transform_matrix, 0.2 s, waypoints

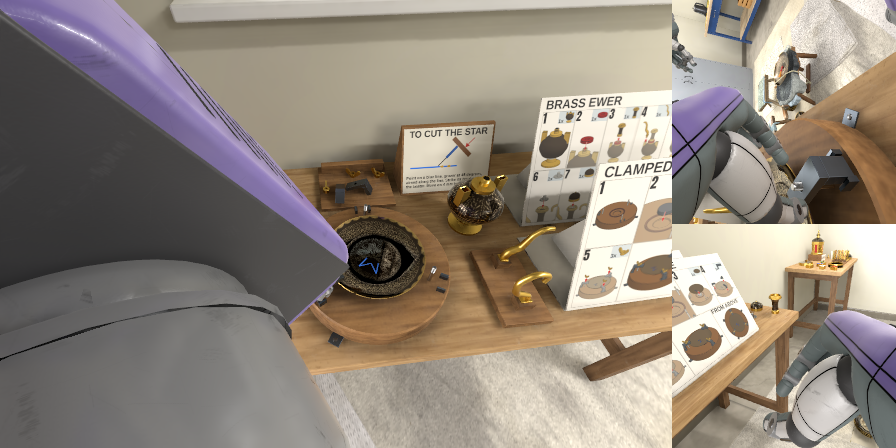R 440 -237 205, 35 50 -79, 93 -31 21, 8, tips 15 30 124, 16 63 126, 6 43 74, -10 40 66. L 213 312 114, 60 4 -80, -6 100 0, 21, tips 15 -22 124, 15 -72 125, 6 -43 73, -10 -40 65. Base. Head 56 50. Camera 83 64 598, 36 53 -77, 83 -56 0
right matrix: 0.140 0.928 0.346 0.440 0.807 -0.309 0.503 -0.237 0.574 0.208 -0.792 0.205; gripper: 0.008; thumb: 0.015 0.030 0.124; index: 0.016 0.063 0.126; middle: 0.006 0.043 0.074; ring: -0.010 0.040 0.066
left matrix: -0.798 -0.055 0.600 0.213 -0.042 0.998 0.035 0.312 -0.601 0.003 -0.800 0.114; gripper: 0.021; thumb: 0.015 -0.022 0.124; index: 0.015 -0.072 0.125; middle: 0.006 -0.043 0.073; ring: -0.010 -0.040 0.065
base: 0.000 0.000 0.000
head: 0.977 0.872

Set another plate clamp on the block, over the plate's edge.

right matrix: 0.140 0.928 0.345 0.440 0.807 -0.309 0.503 -0.237 0.574 0.208 -0.792 0.205; gripper: 0.009; ring: -0.010 0.040 0.065
left matrix: -0.826 -0.153 0.542 0.222 -0.130 0.988 0.082 0.319 -0.549 -0.003 -0.836 0.132; middle: 0.006 -0.043 0.074; ring: -0.010 -0.041 0.065
